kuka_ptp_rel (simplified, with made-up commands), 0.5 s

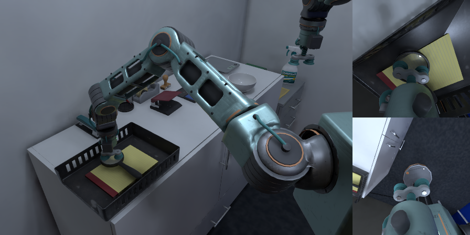R joints 149 -1 59 90 58 -59 2, 459 7 366, 0 0 -100, 0 -100 0, 40. L joints 115 24 -49 82 -40 -28 -22, 454 624 37, 1 0 -100, -1 -100 0, 0. Torso joints 641. Camera -291 467 695, 83 -8 -56, -10 -100 0

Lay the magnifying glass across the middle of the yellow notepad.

L: PTP_REL {A1 -1.17, A2 0.34, A3 0.78, A4 -0.46, A5 0.34, A6 0.72, A7 0.08}
